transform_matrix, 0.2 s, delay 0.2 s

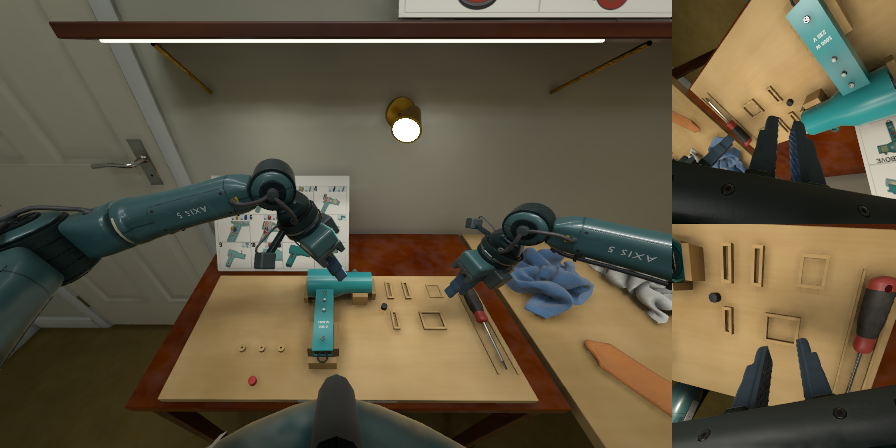R 427 -275 854, 6 23 -97, 32 -93 -20, 26. L 403 -1 947, -1 -44 -90, 80 54 -28, 13. Base. Head 0 38. Camera 116 0 1287, 79 0 -61, 0 -100 0
right matrix: 0.945 0.321 0.062 0.427 0.299 -0.925 0.233 -0.275 0.132 -0.202 -0.970 0.854; gripper: 0.026
left matrix: -0.603 0.798 -0.014 0.403 0.721 0.536 -0.439 -0.001 -0.343 -0.275 -0.898 0.947; gripper: 0.013
base: 0.000 0.000 0.000
head: 0.001 0.662

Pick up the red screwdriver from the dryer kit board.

right matrix: 1.000 0.015 0.004 0.443 0.015 -1.000 0.011 -0.363 0.004 -0.011 -1.000 0.830
left matrix: -0.223 0.975 -0.001 0.334 0.794 0.181 -0.580 0.026 -0.565 -0.131 -0.815 0.988
